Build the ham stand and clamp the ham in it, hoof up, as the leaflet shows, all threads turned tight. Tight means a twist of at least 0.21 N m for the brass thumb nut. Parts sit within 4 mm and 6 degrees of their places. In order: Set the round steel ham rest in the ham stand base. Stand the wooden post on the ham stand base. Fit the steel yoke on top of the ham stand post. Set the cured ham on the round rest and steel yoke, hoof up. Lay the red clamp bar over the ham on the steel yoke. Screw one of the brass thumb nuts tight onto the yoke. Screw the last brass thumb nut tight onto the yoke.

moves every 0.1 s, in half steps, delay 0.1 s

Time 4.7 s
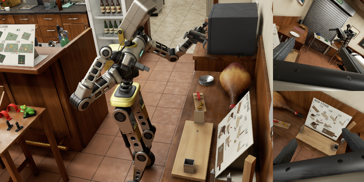C532 R496661557585552497523458412110e407689542 L570664640466486407415462537110e544721719

L535498520483498588500
L543502529478500595500
L549512538474504602500
L556522547471506607500
L562536555464508610500e430540518
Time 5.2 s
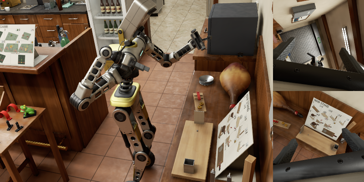C532 R496661557585552497523458412110e407689542 L580664647496450414470418549110e530733722

L565550562459510611500e426538513
L565566569453512610500e422534515
L561582576446510608500e420526518
L553598581442508608500e416522521
L542612583437504604500e416516521
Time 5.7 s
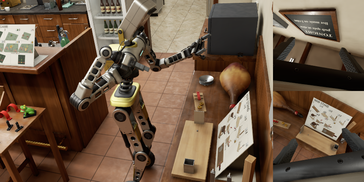C532 R496661557585552497523458412110e407689542 L597680665549441436549458577110e510743727

L530622585434500598500e416508521
L515630585433494592500e419502520
L500634583433488588500
L485632580434484579500
L472628575438480572500e431488516
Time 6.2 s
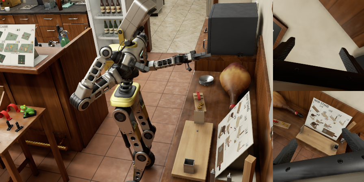C532 R496661557585552497523458412110e407689542 L602713688591476467541556572110e487744733

L462622568441474567500e437484517
L453610563447472559500e443482516
L448600557454472551500e448484512
L446588549460472546500e455484512
L447572540465474537500e463484510
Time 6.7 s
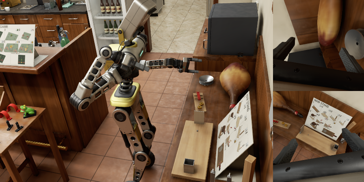C532 R496661557585552497523458412110e407689542 L591745706597521490482593531110e470740737

L453558534472476530500e469484509
L460546527480480525500e477486507
L469534519486484519500e483490504
L481522512491490511500e489494503
L491510506497496505500
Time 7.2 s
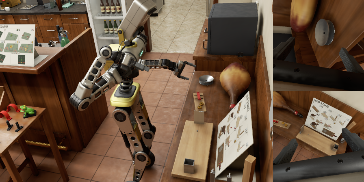C532 R496661557585552497523458412110e407689542 L579760714589546501454589501110e462736739

L496502502
L500498500500500500500
hold
hold
L500500500500500500460
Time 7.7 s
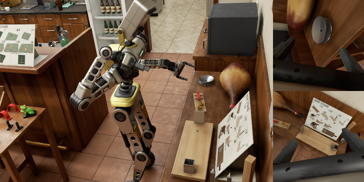C532 R496661557585552497523458412110e407689542 L577761715588548502452588499110e462736739

L500500500500500500460
L500500500500500500460
L500500500500500500460
L500500500500500500460
L500500500500500500479
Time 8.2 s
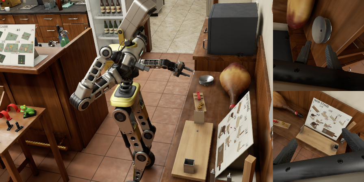C532 R496661557585552497523458412110e407689542 L577761715588548502452588499025e462736739

hold
hold
L503504499
L507508500
L514518500
L526530500
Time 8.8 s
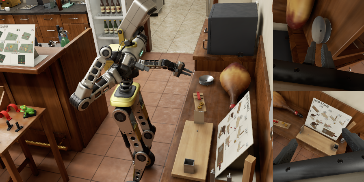C532 R496661557585552497523458412110e407689542 L578762715588548502452588499014e462736739

L533538500
L533540500
L528534501
L519522500
L510512499
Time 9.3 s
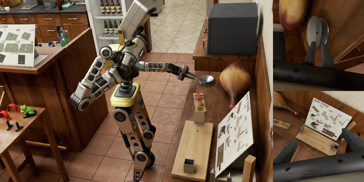C532 R496661557585552497523458412110e407689542 L586771715588548502452588499014e469741735

hold
hold
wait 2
L509506501
L522512499
L536518499e536508499
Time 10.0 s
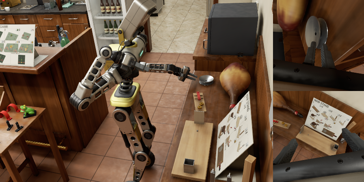C532 R496661557585552497523458412110e407689542 L588773715588548502452588499014e471742734

L542522500
L537518502
L526514500
hold
L503502499
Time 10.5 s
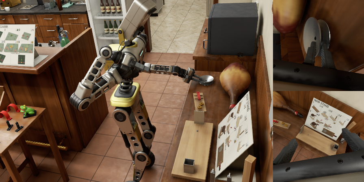C532 R496661557585552497523458412110e407689542 L597778715588548502452588499014e480744733

L500500500
L500500500500500500485
hold
hold
hold
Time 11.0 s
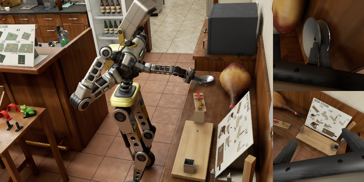C532 R496661557585552497523458412110e407689542 L598778715588548502452588499004e480744733

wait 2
L500488500
L499472502
L497444501499504497500
L490422494499510497500e502470553
L484418466499516497500e505470553
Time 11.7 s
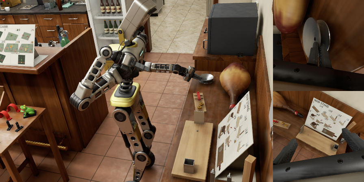C532 R496661557585552497523458412110e407689542 L597773715587549501451587499004e480742736

L478430437501520498500e509480531
L477444412501522498500e511496505
L476454400499522497500e516508489
L476460395499520497500e520516479
L476460395499520497500e526518474
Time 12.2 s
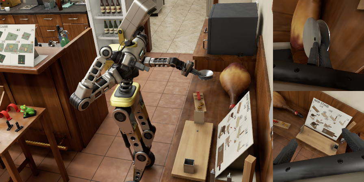C532 R496661557585552497523458412110e407689542 L592756698586549486452587508004e483738743

L476460395499520497500e529518469
L475462397499522497500
L475462397498522499500
L473464396498520499500
L474466394499520497500e537520445
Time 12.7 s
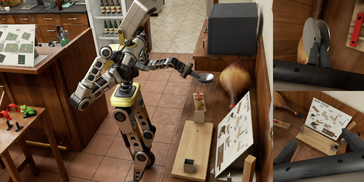C532 R496661557585552497523458412110e407689542 L585746669582549470454587517004e492744734

L473468393499520497500e540516445
L472470395498520499500e535512440
L470474394498522499500e531510435
L470476394498522499500e530508434
L470478394498520499500e527504430
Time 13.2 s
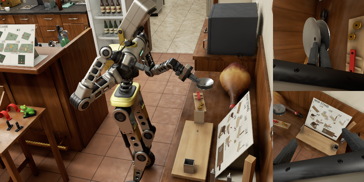C532 R496661557585552497523458412110e407689542 L578738640575548455459587525004e503748717

L470480394498520499500e525500430
L467482394498522499500e522498431
L465484393498522499500e519494432
L465486393498520499500e519490432
L467486394498520499500e516486432
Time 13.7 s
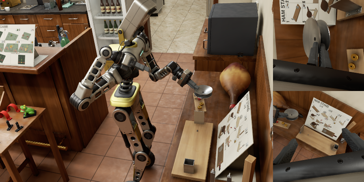C532 R496661557585552497523458412110e407689542 L570733611565549441464587533004e510748697

L467488394498520499500e515482434
L467496394498522499500e514480440
L467512399498524499500e509482451
L471544418498526499500e507492478
L478574441498526499500e507500504
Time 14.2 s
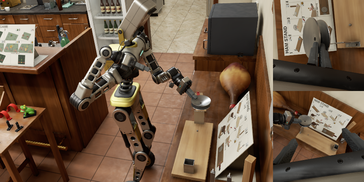C532 R496661557585552497523458412110e407689542 L562733582552549430472587540004e515743680

L488598471497524501500e506506525
L494604491497522501500e507506535
L497600501498518499500e508506533
L498584503498512499500e508504524
L498560503499506502500e503502514
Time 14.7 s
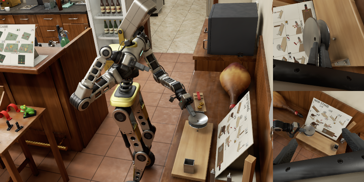C532 R496661557585552497523458412110e407689542 L559757573535548420482588544004e517743684

L501536503
L501516503
L499504502498500499500
hold
hold
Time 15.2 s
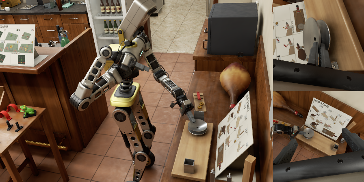C532 R496661557585552497523458412110e407689542 L558767573533548419482588545005e517743686

L501504503498502499500
L501510503497502498500
L501514503
L500514500
L500514500
L498512499498500499500
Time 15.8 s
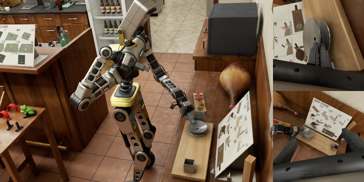C532 R496661557585552497523458412110e407689542 L559770574532547418483588544004e517743687

hold
hold
hold
L500502500500500500510
hold
hold
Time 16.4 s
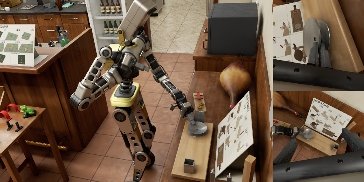C532 R496661557585552497523458412110e407689542 L558771573532547418484588544009e516744686

hold
L499498506
L494494513
L491486525
L486478541
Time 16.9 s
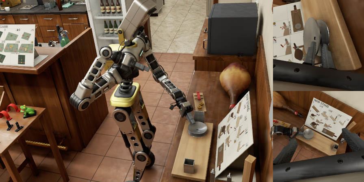C532 R496661557585552497523458412110e407689542 L557770575532547418484588544015e516744688

L483472550
L479470553
L482474543
L489482529
L495492516e504500517
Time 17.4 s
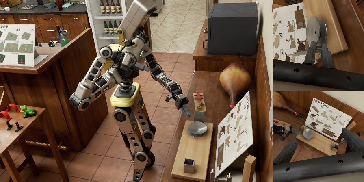C532 R496661557585552497523458412110e407689542 L553763588532547418484588544015e512747700

hold
hold
L500500500
hold
R500494500 L499496506
R500482500503500499500 L494492513
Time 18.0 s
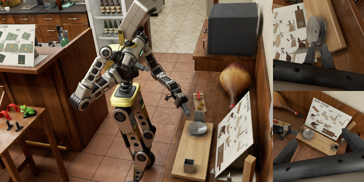C532 R496661557585552497523458412110e407689542 L552763589532547418484588544015e513747702

R502462501507502497500 L490488531
R504438500510504495500 L488480554500498500500
R521426497513506494500 L485480576500496500500
R551428490519508493500 L487484593500494500500e477492585
R580450482520508491500 L488488601500494500500e476484596
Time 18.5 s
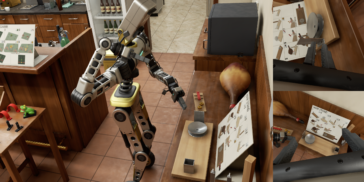C532 R499647556587549499518465408110e413680536 L549758603534547419483588544015e509747712

R596482478518506490500 L490488602500492500500e472476598
R602510477518506490500 L490488602500492500500
R599530477517506492500 L489488604500492500500
R594546478515506491500 L491490598500494500500
R585558480515506491500 L491490586500494500500
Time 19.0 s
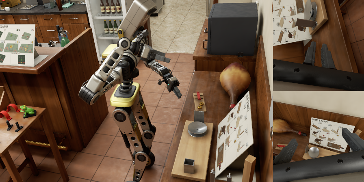C532 R525647551590543502511481402110e426671527 L545755631539547421480588543015e501739739

R581566480517508492500 L494492567
R581568480517508492500 L496496545500496500500
R577566482514506492500 L500498523
R569560484511504493500
R553546486510504495500 L499500502
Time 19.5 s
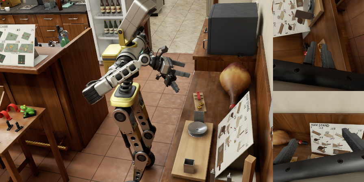C532 R547664546593536502504495400110e431670525 L544753644542547423478588542015e495729754

R534532491507502497500
R517518496504502498500
R506506499
hold
hold
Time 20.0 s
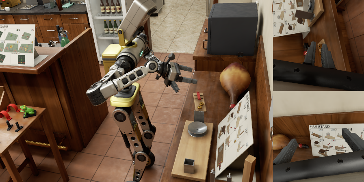C532 R554669545594534502502500400110e436671523 L543753644542547423478588542015e495728754

hold
B499500500
B494500495
B486500485
B476501475
L498498499 B465501465
R496498500 L498498499 B456501456
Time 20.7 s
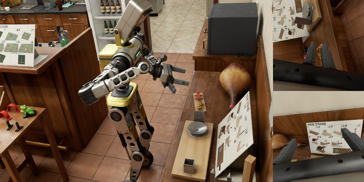C532 R541670542594534497497500400110e425671526 L536754642538548421481588543015e493729754

B449502448
R496500500 B443503442
B438504437
B434504433
B433504431
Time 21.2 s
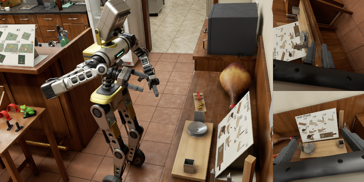C532 R487670537591534477476500403110e374671545 L504753636520548414490588547015e487729755

B433505431
L500500500 B434505433
B437504436
B442503440
B448503446
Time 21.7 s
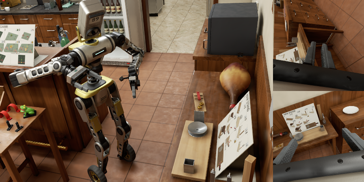C532 R424669548583534455452500412110e316671584 L465753639498547412502588547015e479729758

B455502454
B463501462
L503502499 B473501472
R504502498 L503502499 B483500482
B493500492
